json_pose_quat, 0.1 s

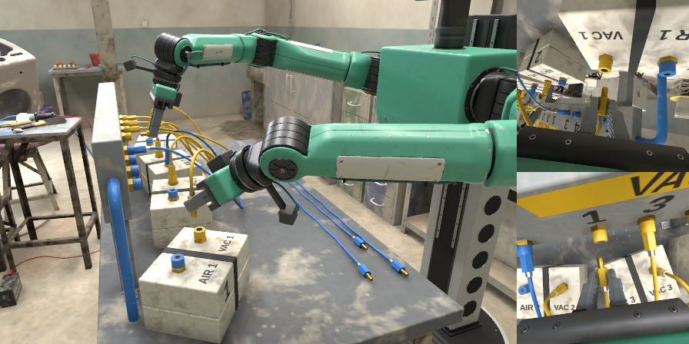R 814 -171 1009, 34 0 -94, -1 -100 0, 15. L 786 226 980, 52 -63 -58, 77 64 0, 15. Base. Camera 892 829 1270, -32 -88 -36, -94 35 -1
{"right": {"position": [0.814, -0.171, 1.009], "rotation": [0.002, -0.985, 0.003, -0.170], "gripper": 0.015}, "left": {"position": [0.786, 0.226, 0.980], "rotation": [0.416, 0.378, 0.804, -0.194], "gripper": 0.015}, "base": [0.000, 0.000, 0.000]}

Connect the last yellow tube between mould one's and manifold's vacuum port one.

{"right": {"position": [0.816, -0.171, 1.004], "rotation": [0.001, -0.985, 0.000, -0.170], "gripper": 0.000}, "left": {"position": [0.787, 0.224, 0.975], "rotation": [0.417, 0.376, 0.804, -0.194], "gripper": 0.000}}
